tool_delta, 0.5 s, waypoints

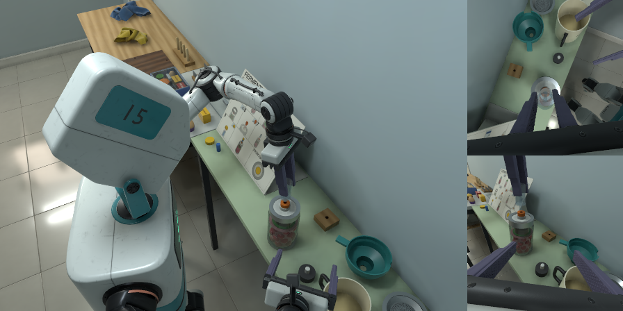R 148 846 469, 31 44 84, 94 0 -34, 128. L 116 771 661, 14 99 -9, -55 0 -84, 33. Base. Camera 1035, -3 70 72, 100 4 0

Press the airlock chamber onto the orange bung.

L498499514500501501490 B500500500
